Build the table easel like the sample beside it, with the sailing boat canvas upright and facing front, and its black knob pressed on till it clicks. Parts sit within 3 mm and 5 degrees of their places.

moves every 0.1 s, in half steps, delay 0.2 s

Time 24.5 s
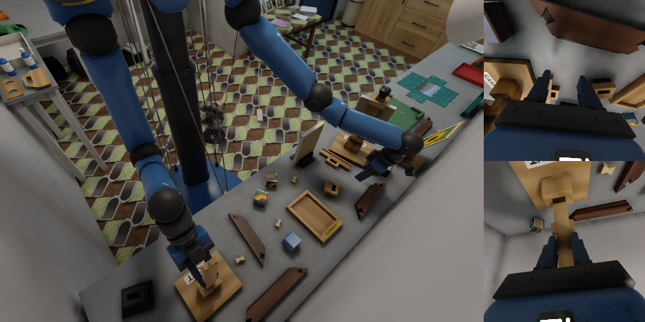C552 R485667285538581455577500564029e428655374 L626694388481597517432500427053e569627418

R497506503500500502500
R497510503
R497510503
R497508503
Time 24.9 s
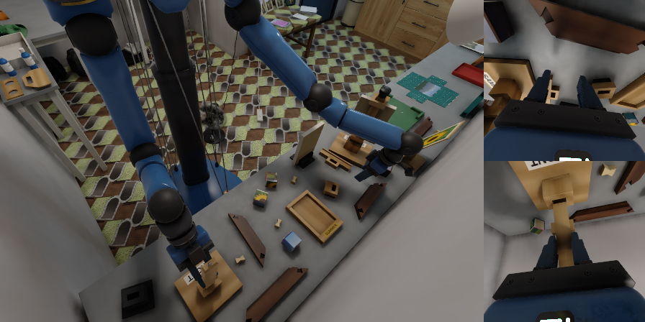C552 R485668286537581455577500564029e428656375 L626694388481597517432500427053e569627418

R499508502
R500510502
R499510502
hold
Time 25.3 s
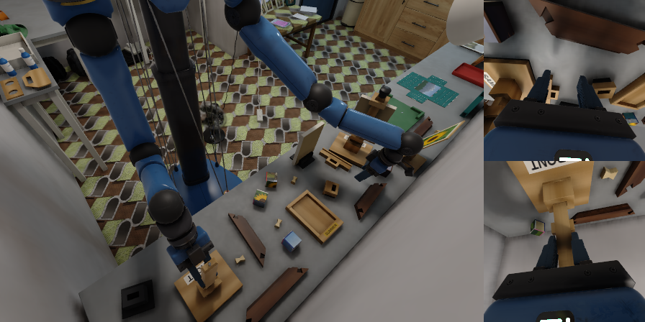C552 R485671286537581455577500564029e427656376 L626694388481597517432500427053e569627418

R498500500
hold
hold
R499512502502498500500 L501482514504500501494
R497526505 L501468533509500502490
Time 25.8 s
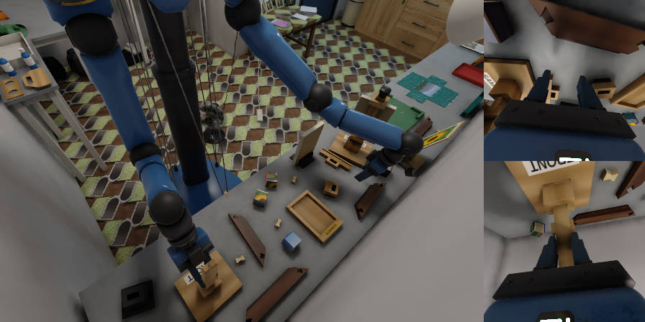C552 R485672286537581455577500564029e427656376 L626694388481597517432500427053e569627418

R495534505 L498482554510500506500
R496532507 L497502566511500512500
R497526505 L493516551507500513500
R499518504 L492522528504500507500
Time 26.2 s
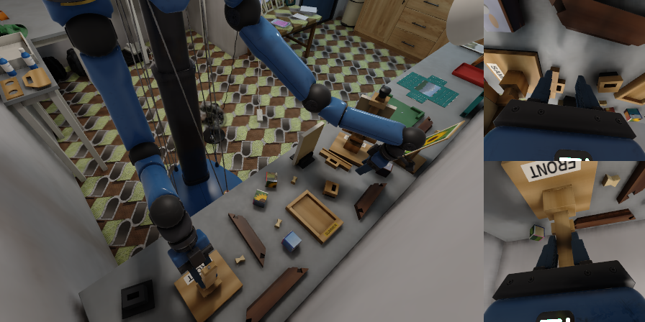C552 R484678287538581456576499565029e425658378 L626691396478595523432502427043e570629422

R499508502502500501500 L492516510
L497504503500500502500
R499502502
hold
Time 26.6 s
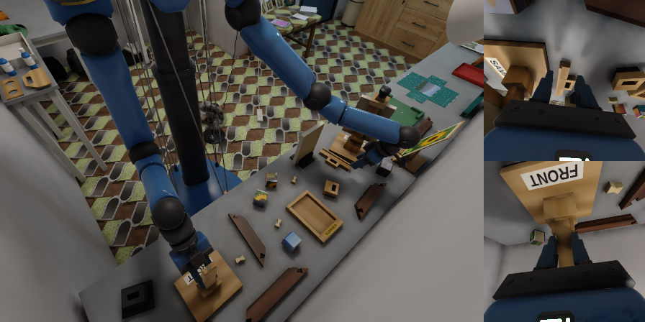C552 R484681287538581456576500565029e425658379 L624694402473593526432500427043e570629423

R499502502 L500502500
L495514503500500498500
L490528509
L485542514
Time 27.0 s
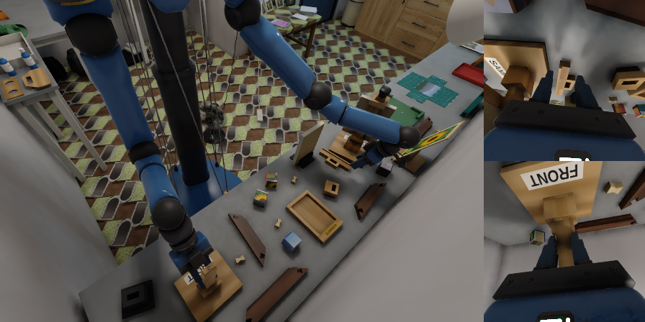C552 R484681287538581456576500565029e425658379 L624695402473593525432500427043e570630423

L485548514500500500460
L488542511500500500460
L494526508500500500460
L495512505
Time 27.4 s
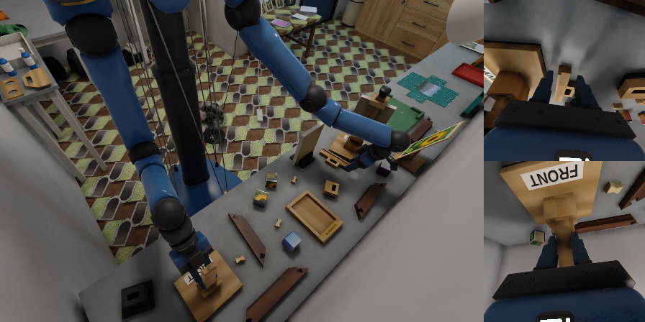C552 R484681287538581456576500565029e425658379 L621704405473593525432500427043e567633425

L499504502500500500465
hold
hold
hold
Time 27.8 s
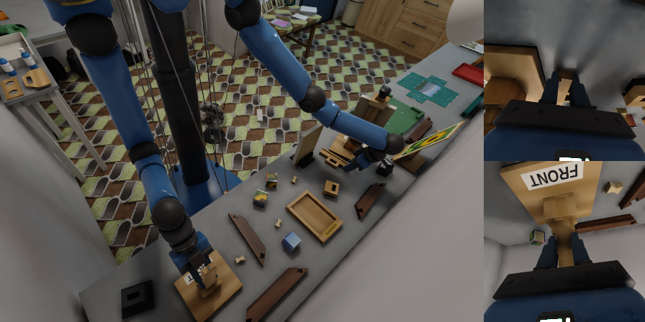C552 R484681287538581456576500565029e425658379 L621707405473593525432500427025e567633425

R500498500500500500500
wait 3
R500500500500500500523 L498484500
L500466500501500498500
L503456497508508492500
L507454494513518487500
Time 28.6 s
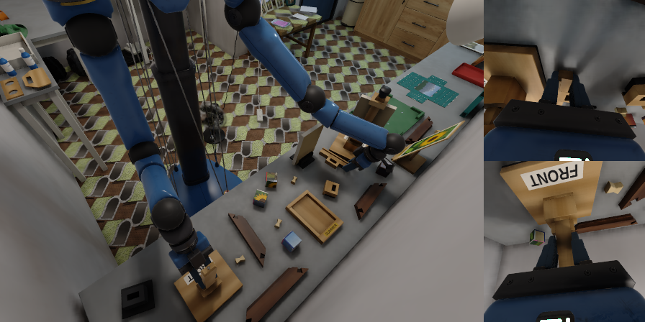C552 R484681287538581456576500565029e425658379 L621705405473593525432500427024e566636426

L509454486517524484500
R498498500 L509454477517526484500
R492486508502500501500 L505458470515528484500
R486474518 L500462465514530482500
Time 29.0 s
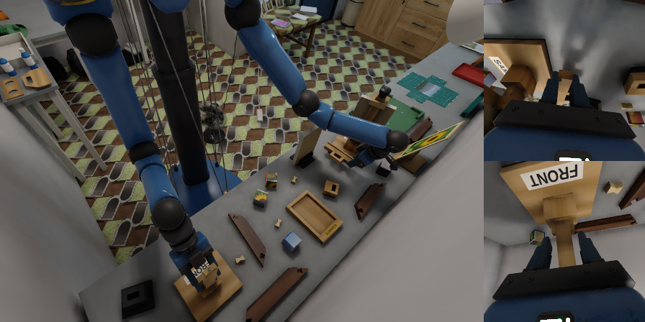C552 R484681287538581456576500565052e425658379 L622695403488592537423515438024e561638422

R478456530 L492464459512530483500
R470446540 L485464454509530484500
R463454560 L477468452507530484500
R459472581 L468474452507532484500
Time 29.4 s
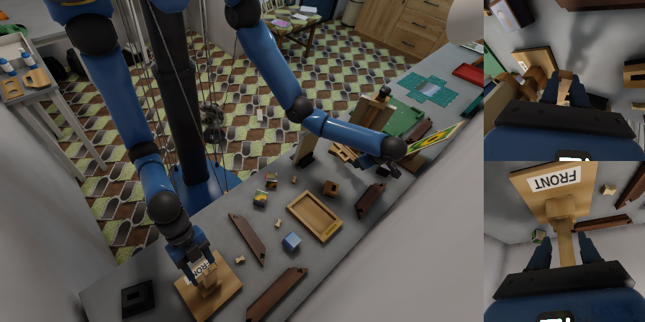C552 R480673292537582456576500565052e423660381 L622686394509588547414531459024e553641417

R460492593498500500500 L458478452505532487500
R463510597 L452480452502534489500
R465522598 L446482453500534490500
R468528594 L442486454498534490500
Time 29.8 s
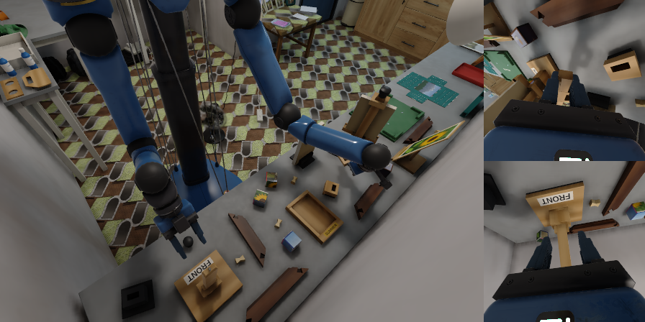C552 R471669310537581455576500565052e415665397 L614681383531584545411542482024e542648415

R476524575 L438488455496534493500
R483516551 L434490456495534497500
R490510527500500500500 L432492454496536499500
L432494456494536501500
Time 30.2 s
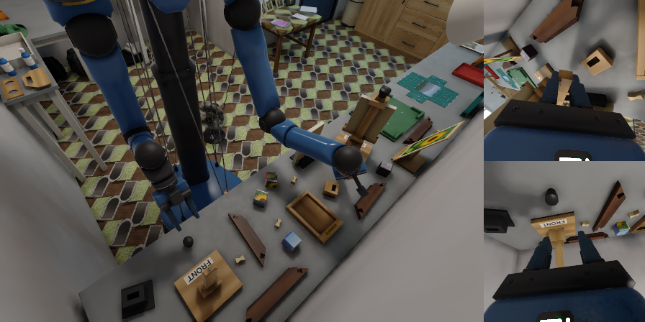C552 R465674328537581455576501565052e406667413 L601677373547582532412548505024e530654418

L435494458495534503500
L435494460495534505500
L438494463494534510500
L442492464494534512500
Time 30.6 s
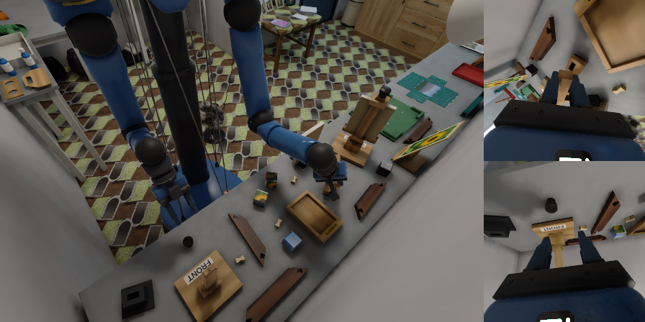C552 R464675330537581455576501565052e405667414 L586676363552584515416547527024e522658421

L452492468497532513500
L461494472497530515500
L475496481497526513500
L489496490498518511500
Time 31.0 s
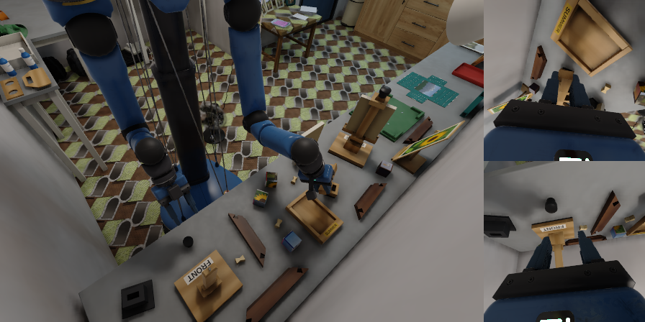C552 R464675330537581455576501565052e405667414 L574674356546589499421541546024e519659422

L497498497
L500498500500502500500
L500500500
hold
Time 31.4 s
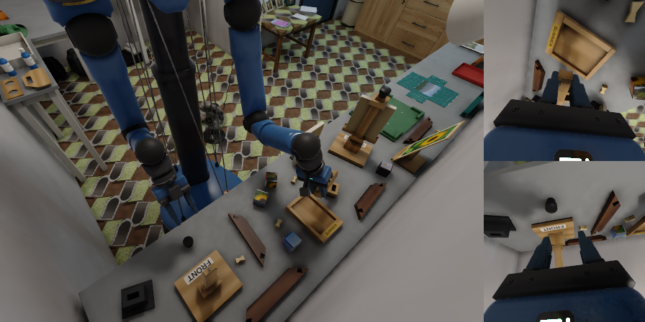C552 R465675330537581455576501565052e405667414 L572674354540591494425537554024e520659422

B500500501
B501498510
B502494527
B504490544
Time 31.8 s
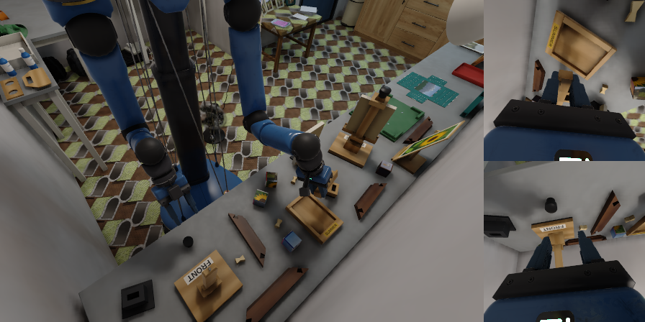C552 R466675330538581456576501565052e405667413 L572674355541591494424537554024e520659422

B505488554
B505487558
B504488556
B504490547
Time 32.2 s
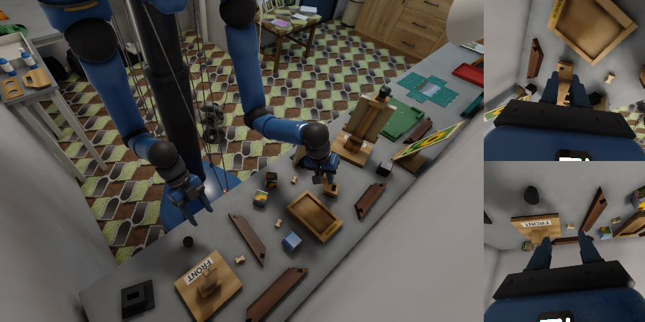C552 R481675330544581462565500576052e408667404 L583674371541591500417537541024e520659430

B503493532
B501497515
hold
hold
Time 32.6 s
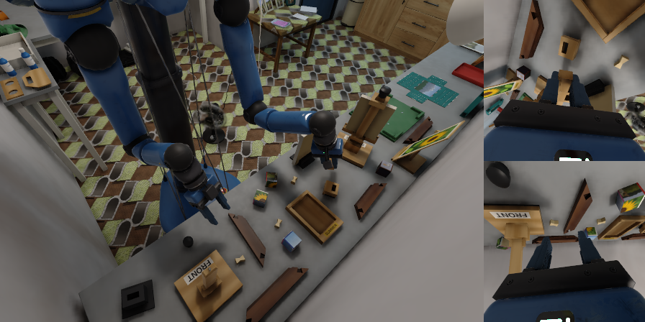C552 R491675332548581467556501583052e411667397 L588674384541591505413537532024e520659436

hold
hold
hold
L500498498502510500500
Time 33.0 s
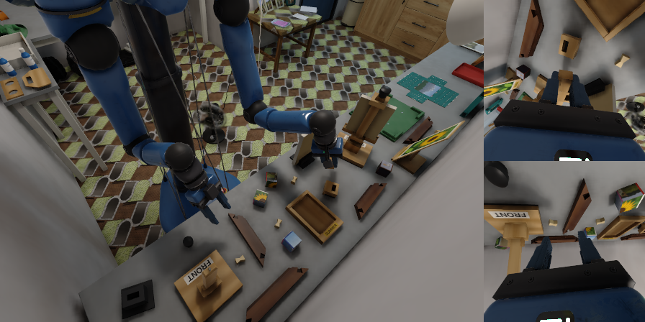C552 R491675332548581467556501583052e411667398 L588674384541591505413537532024e520659436

L497496497504520499500
L492494492505528497500
L489492486505534497500
L486490483505536497500
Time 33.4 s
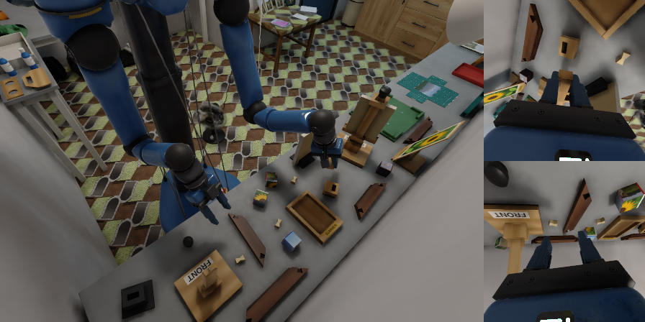C552 R491675332548581467556501583052e411667398 L587674382542591501419537545024e519659436

L481486480507536496500
L478484474507536496500
L477484470507536496500
L474482469505536495500
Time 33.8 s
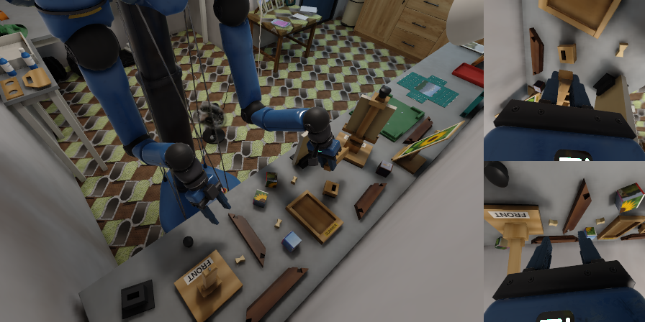C552 R491675332548581467556501583052e411667398 L583671378544590494436536567024e517660436

L472480469505536495500
L472478467505536495500
L471476464505536495500
L469478462503536495500
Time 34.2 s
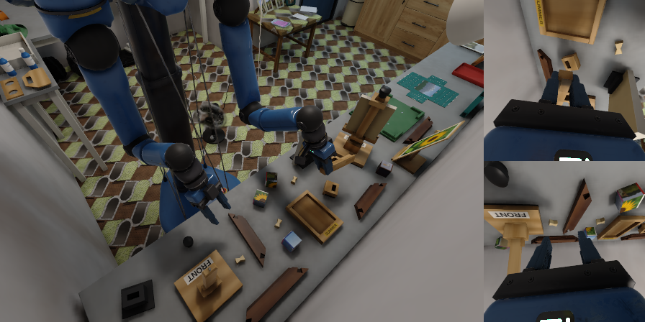C552 R491675332548581467556501583052e411667397 L578667371544588485459535584024e515660435

L467478463503536495500
L469474462503536495500
L466474461503536495500
L466474459503536493500
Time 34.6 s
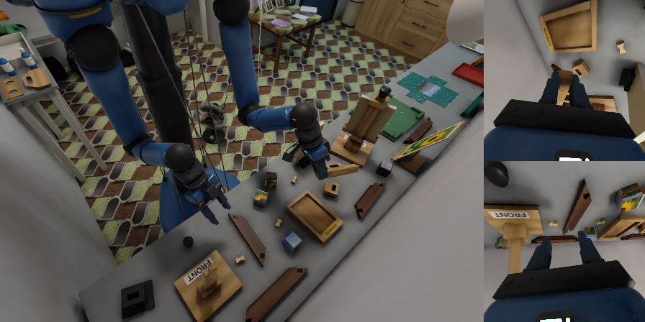C552 R491675332548581467556501583052e411667397 L571662362542587475485534593024e514659432

L463474457503536493500
L464472459501536496500
L463472457501536496500
L463472457501536496500
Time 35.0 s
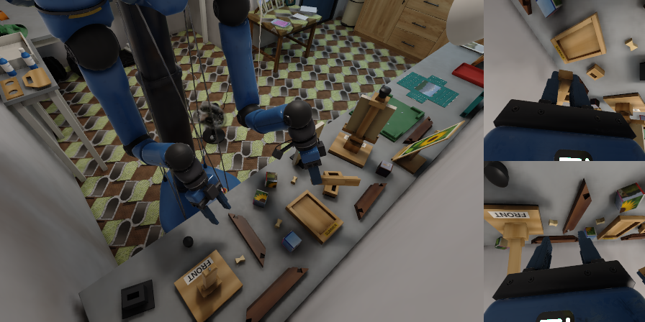C552 R491675332548581467556501583052e411667397 L563656353537586465513532594024e514657428

L463472457501536496500
L461472458501536496500
L461470456501538496500
L461470456499538496500
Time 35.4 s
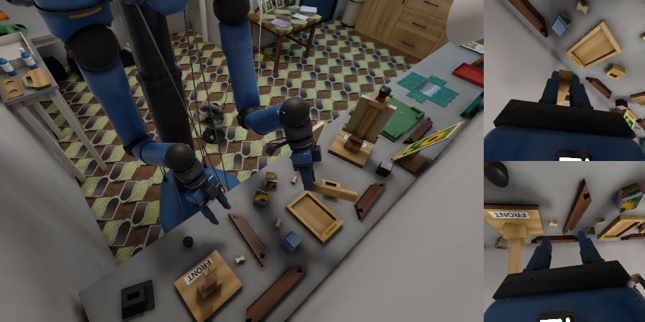C552 R491675332548581467556501583052e411667397 L554650343529585457540530587024e514654422

L464472459499534496500
L476484477500520498500
hold
hold
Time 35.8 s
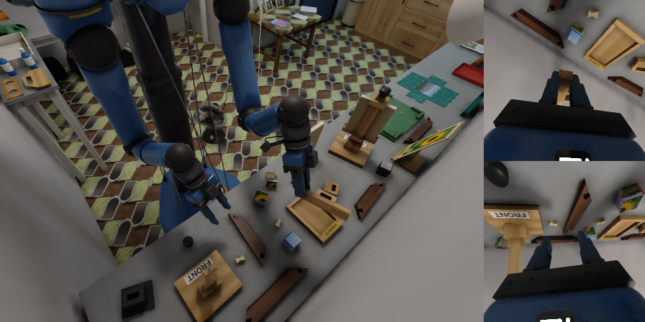C552 R491675332548581467556501583052e411667398 L547644335521585451560529575024e514651417

L502498501
L498496499500502498500
L481486482500516498500
L467474463501530498500
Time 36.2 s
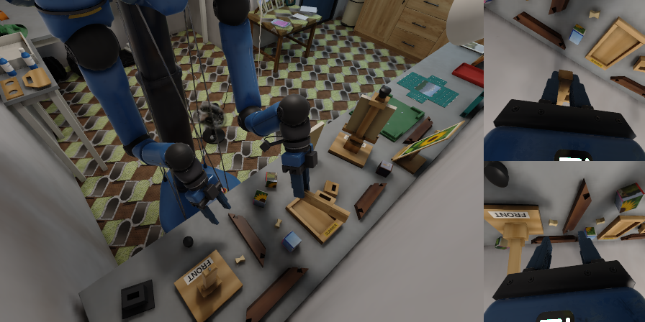C552 R491675332548581467556501583052e411667398 L547644335520585451560529574024e514651417

L459470456501536496500
L457470457499538496500
L458470459500538498500
L460468460501536498500
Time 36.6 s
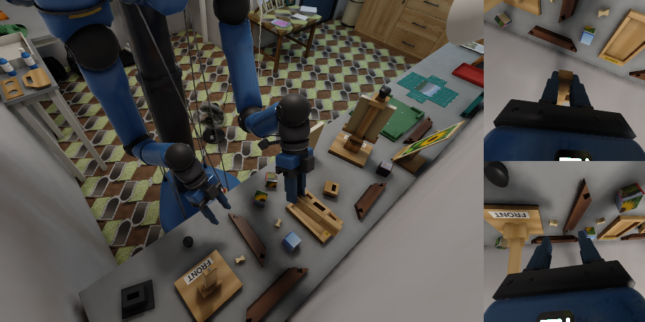C552 R491675332548581467556501583052e411667398 L539639326509585448578526557024e515646410

L460468460501536496500
L458470460499536496500
L458470462500536498500
L458468462501536498500
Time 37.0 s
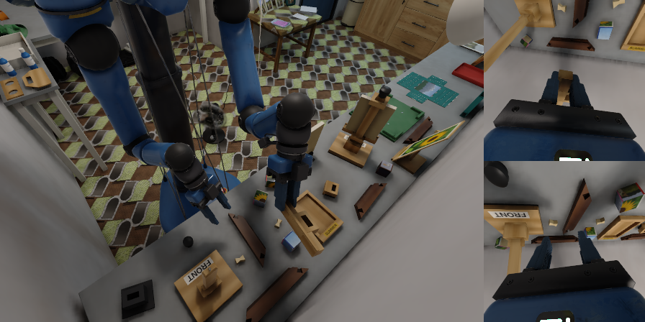C552 R491675332548581467556501583052e411667398 L529632317496585448591524533024e515638402

L458470462501538498500
L461470464501538498500
L461470466501536498500
L459472466499536496500
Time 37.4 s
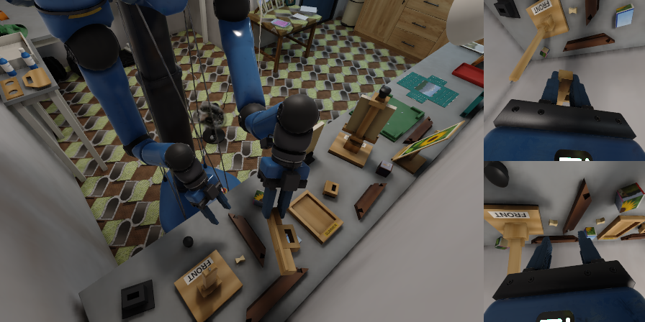C552 R491675332548581467556501583052e411667398 L520625308483586452597522505024e515628393

L460474468501536496500
L462474470501536496500
L463474472501536496500
L463476474501536496500
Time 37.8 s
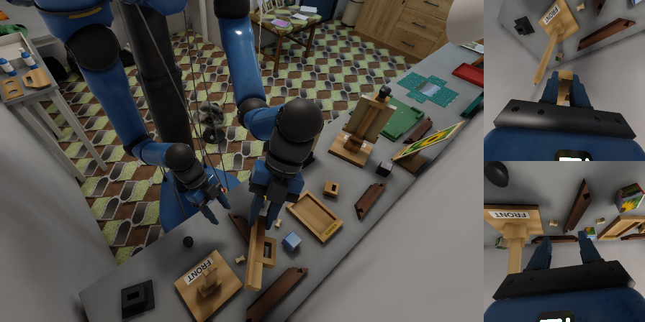C552 R491675332548581467556501583052e411667398 L512620301473587460596519478024e513617386

L465478475501536496500
L466482477501536496500
L469486481503536495500
L472490484503536493500
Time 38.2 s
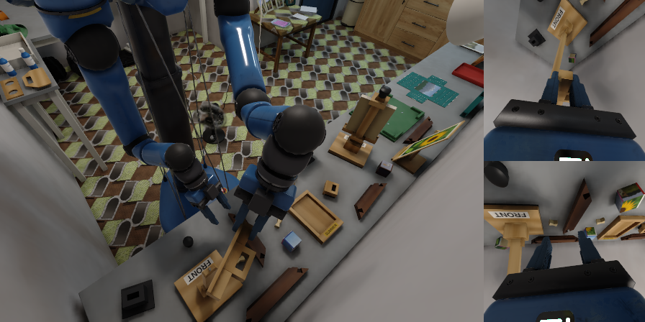C552 R491675332548581467556501583052e411667398 L504615295466589470586517452024e511604380

L477498489501534494500
L480508494501534494500
L487512499501528494500
L494510501499520496500
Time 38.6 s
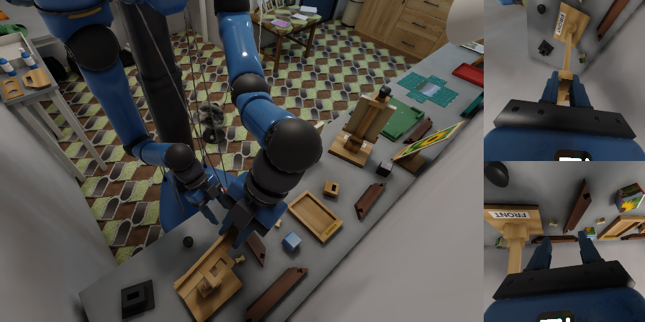C552 R491675332548581467556501583052e411667398 L499615292464591480573514433024e509594377

L499506502500510498500
hold
hold
L500512502
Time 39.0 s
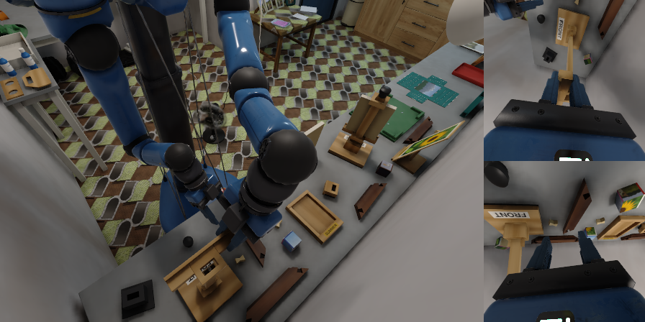C552 R491675332548581467556501583052e411667398 L497617292464592485564513424024e508589376

L499524502
L497530503
L497530505
L497544507
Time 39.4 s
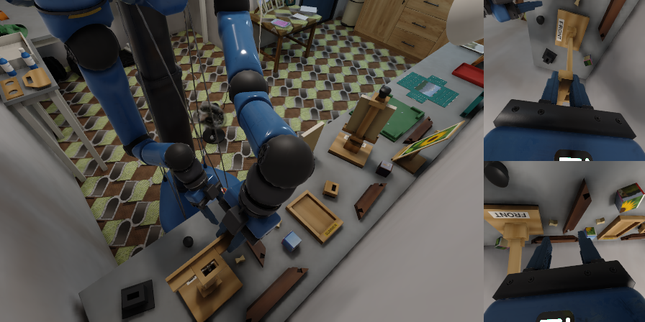C552 R491675332548581467556500583052e411667398 L497621293464592485564512424024e508593377

L496558507
L494576508
L492586508
L492592510
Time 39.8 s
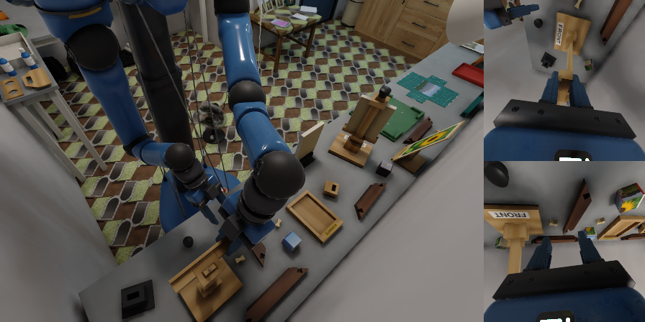C552 R491675332548581467556501583052e411667397 L496634294464592485564513424024e507603379

L492592510
L492592510
L492590510
L492590510
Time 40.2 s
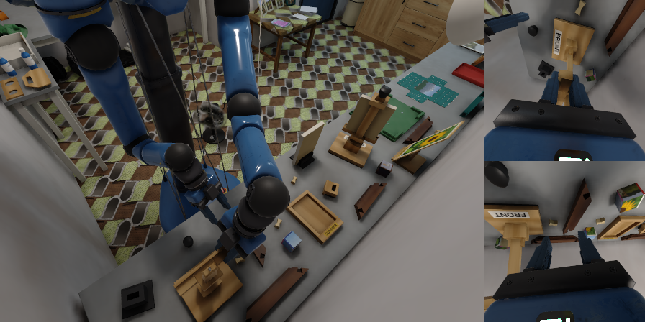C552 R491675332548581467556501583052e411667397 L494655296464592485564513424024e506614383

L492590510
L494584510
L496574507
L497550505
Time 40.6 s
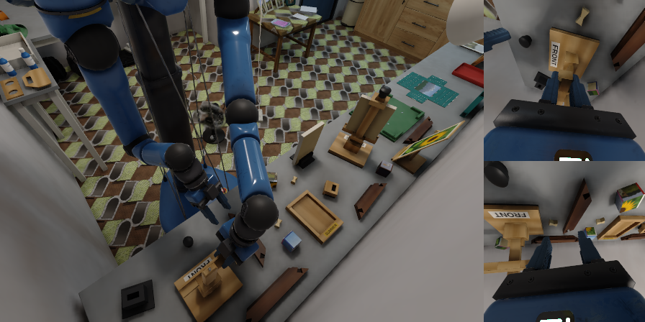C552 R491675332548581467556501583052e411667397 L493675298464592485564513424024e504621387

L499524502
L498508500
L500502500500498500500
hold
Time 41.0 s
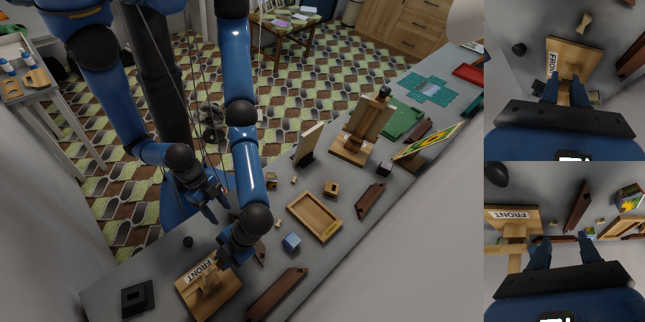C552 R491675332548581467556501583052e411667398 L492682299464592485564512424024e504622387

hold
L500502500500500500523
hold
hold
hold
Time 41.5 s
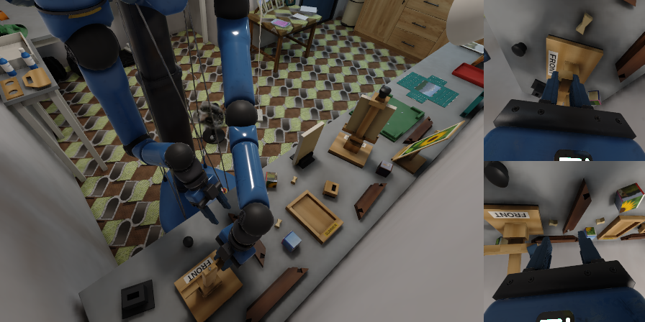C552 R491675332548581467556501583052e411667398 L492682299464592484564512424024e504622387

hold
hold
hold
hold
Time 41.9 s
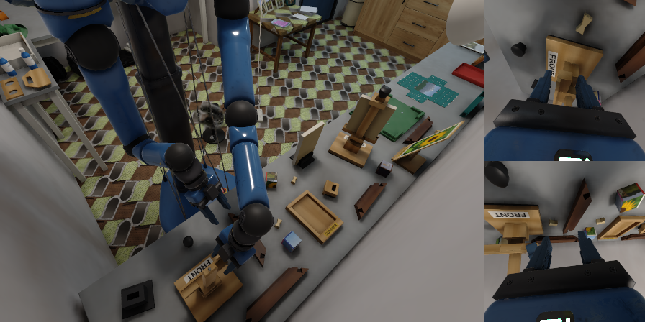C552 R491675332548581467556501583052e411667397 L492683299464592485564513424047e504622387

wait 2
L500496502
L505484503
L512472506
L518460506500496500500
L523454511501492498500
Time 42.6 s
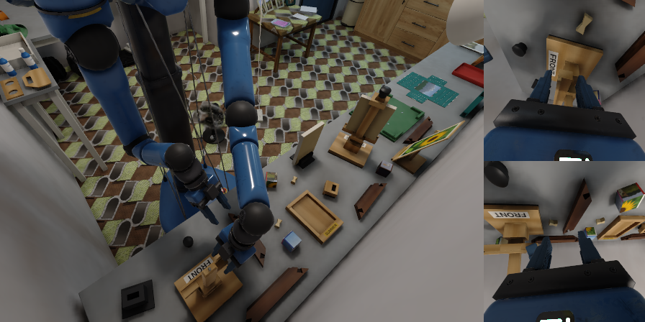C552 R491675332548581467556500583052e411667397 L493680299464592484564512424047e505623388

L535462519503484495500
L545476525505474495500
L552494529505470495500
L555510532504470493500
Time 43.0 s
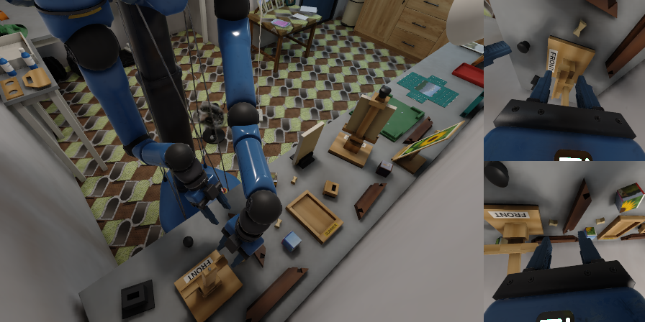C552 R491675332548581467556500583052e411667397 L499672303468593482572512431047e507629392

L555518532504468493500
L552518529505470495500
L536514522505476497500
L522508513503484497500
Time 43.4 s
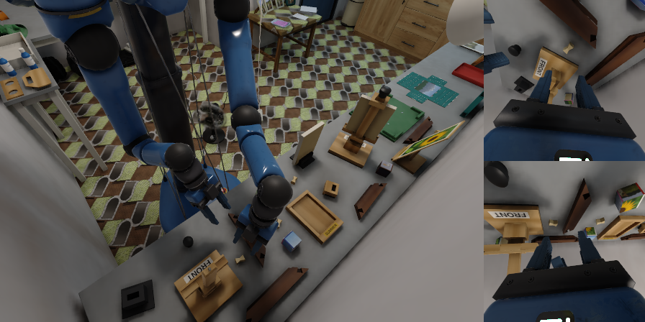C552 R491675332548581467556500583052e411667397 L512674310477595479587510451047e509637399

L509504504501492498500
hold
L498498500
hold
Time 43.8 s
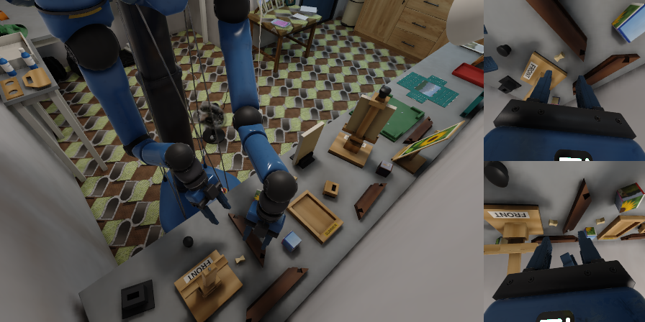C552 R491675332548581467556501583052e411667397 L516676312481596479591509461047e510638400

hold
R500492500e500494500 L500494500e500494500
R500482500e500482500 L500482500e500482500
R500470500e500468500 L500468500e500468500
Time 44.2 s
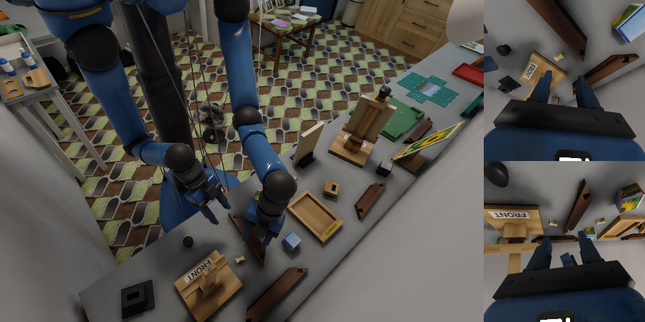C552 R491675332548581467556501583052e411667397 L516675312481596479591509460047e510638400

R500458502e500460500 L500458500e500460500
R500448502e503458497 L500450500e500456498
R500448500e505458497 L500448502e500456498
R498456500e502458500 L500454502e500458500
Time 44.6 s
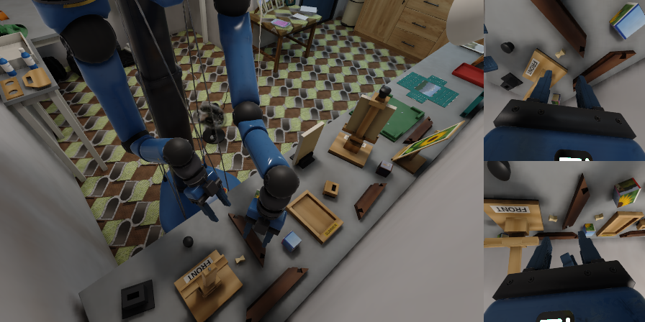C552 R491667332548581467556501583052e412659397 L516668312481596479591509460047e510629400

R498460500e498458500 L500460500e500460500
R500460500e500460500 L498462500e500460500
R500460500e500460500 L498460500e500460500
R500460500e500460500 L500458500e500460500
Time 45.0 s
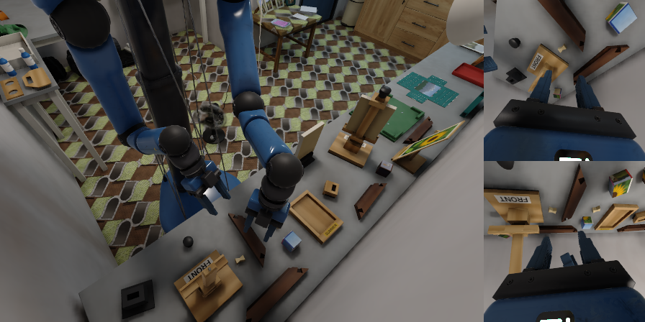C552 R491657332548581467556501583052e412650397 L516657312481596479591509460047e510620400

R500460500e500460500 L500460500e500460500
R500460500e498460500 L500462500e500460500
R500460502e498460500 L500460500e500460500
R500462502e498460500 L500460500e500460500
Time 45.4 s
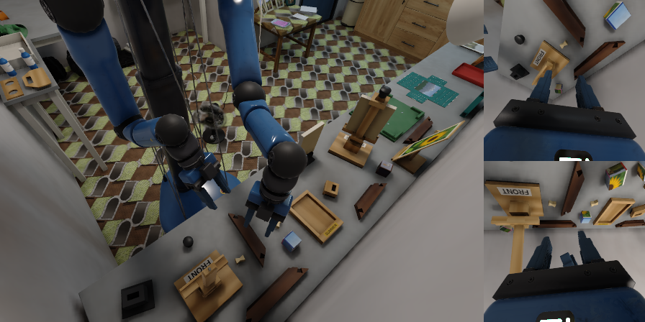C552 R491647332548581467556501583052e412641397 L516648312481596479591509460047e510611400

R498460500e500460500 L500458500e500460500
R498460500e500460500 L500460502e500460500
R500466500e497460503 L500466502e499462502
R500478500e495466505 L500480500e499468502
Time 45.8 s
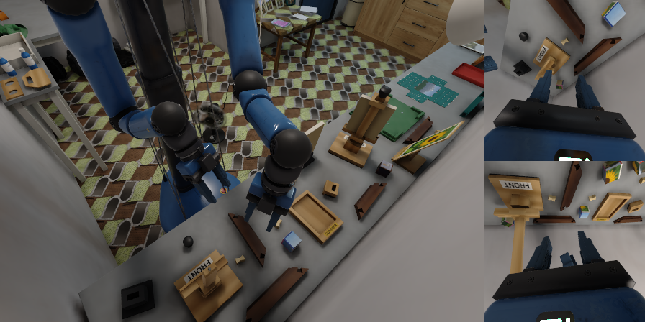C552 R491639332548581467556501583052e412632397 L516639312481596479591509460047e510602400

L500492500
hold
hold
hold
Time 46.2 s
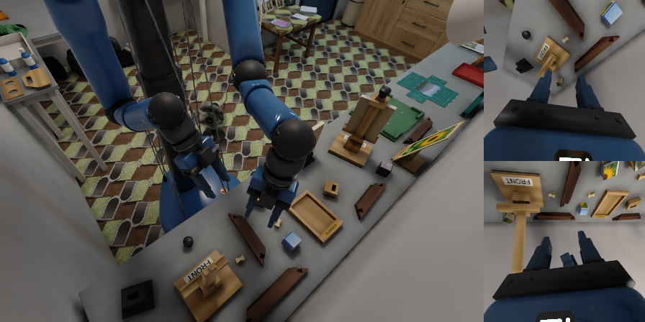C552 R491635332548581467556501583052e411627398 L516636312481596479591509460047e510598401

hold
B500500501
B497503509
B492507523
